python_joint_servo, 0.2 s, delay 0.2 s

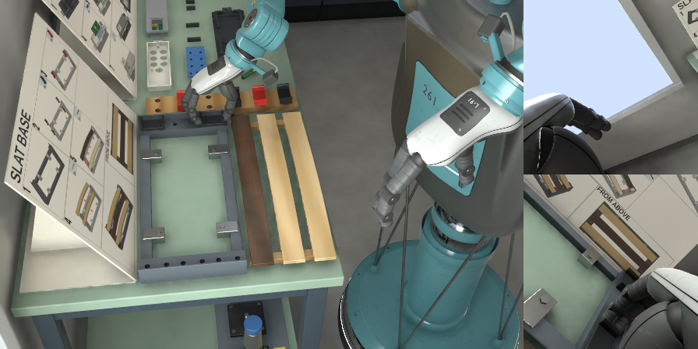R joints 73 70 -74 132 38 -83 84, 469 -308 40, 1 0 -100, 94 -34 1, 41, tips 15 18 124, 21 74 125, 4 75 125. L joints 118 53 -50 105 83 -115 46, 467 290 397, 0 0 -100, -100 0 0, 96, tips 15 12 123, 21 -106 124, 4 -106 125. Torso joints 229. Base. Camera 876 658 961, -33 -61 -72, -89 46 2
right.servo_j([1.265, 1.229, -1.298, 2.309, 0.659, -1.442, 1.470])
right.gripper.move(0.041)
right.move_thumb(0.015, 0.018, 0.124)
right.move_index(0.021, 0.074, 0.125)
right.move_middle(0.004, 0.075, 0.125)
left.servo_j([2.060, 0.921, -0.878, 1.825, 1.454, -2.010, 0.804])
left.gripper.move(0.096)
left.move_thumb(0.015, 0.012, 0.123)
left.move_index(0.021, -0.106, 0.124)
left.move_middle(0.004, -0.106, 0.125)
torso.move(0.229)
base.move(0.000, 0.000, 0.000)

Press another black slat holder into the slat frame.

right.servo_j([1.262, 1.229, -1.298, 2.305, 0.665, -1.440, 1.465])
right.gripper.move(0.027)
right.move_thumb(0.017, 0.041, 0.118)
right.move_index(0.021, 0.060, 0.122)
right.move_middle(0.004, 0.067, 0.123)
left.servo_j([2.063, 0.917, -0.879, 1.821, 1.453, -2.012, 0.804])
torso.move(0.228)
